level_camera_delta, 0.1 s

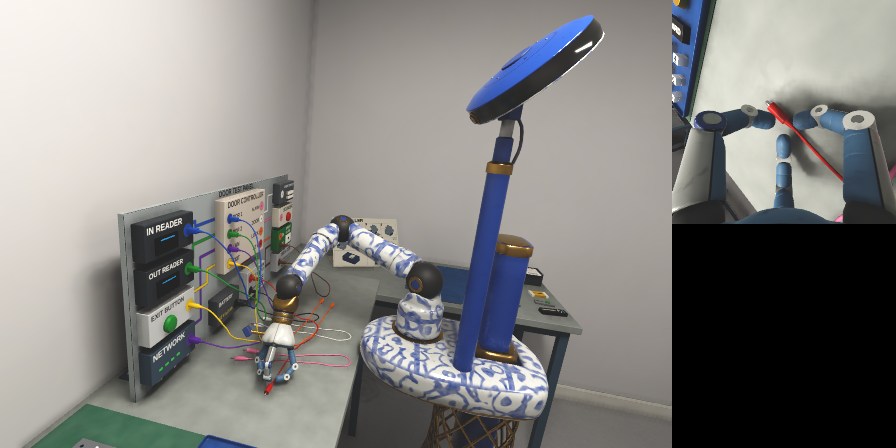R -124 644 815, -9 85 -53, 15 53 83, 23, tips 0 -19 133, 17 10 132, -17 10 133. Base. Camera 663, 2 24 97, 100 -8 0

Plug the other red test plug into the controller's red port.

R500507499500500500501t500500500i500500500m499501500 B500500500
